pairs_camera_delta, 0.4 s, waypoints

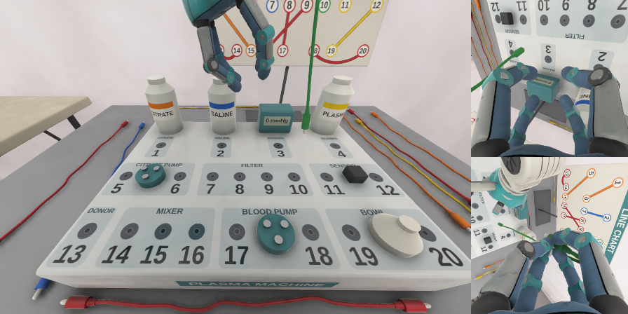R 24 -303 40, 0 18 98, 71 -69 13, 3, tips 0 -2 123, 13 0 122, 0 14 122, -6 0 127. L 18 -125 235, 44 68 59, -64 69 -33, 42, tips 0 28 123, 28 0 123, 0 -28 123, -27 0 123. Base. Head 0 41. Camera 1053, 0 -75 -66

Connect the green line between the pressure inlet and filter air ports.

R: position x=-3 y=+2 z=+4 rotation rx=+0.1 ry=-0.1 rz=+0.0 grip=-3 thumb thumb_x=+0 thumb_y=+15 thumb_z=-10 index index_x=-20 index_y=+0 index_z=-12 middle middle_x=+0 middle_y=-20 middle_z=-11 ring ring_x=+29 ring_y=+0 ring_z=-19 | L: position x=+1 y=+0 z=+0 rotation rx=+0.0 ry=-0.1 rz=+0.1 grip=+1 thumb thumb_x=+0 thumb_y=+0 thumb_z=+0 index index_x=+0 index_y=+0 index_z=+0 middle middle_x=+0 middle_y=+0 middle_z=+0 ring ring_x=+0 ring_y=+0 ring_z=+0 | base forward=+0 left=+0 turn_left=+0.0
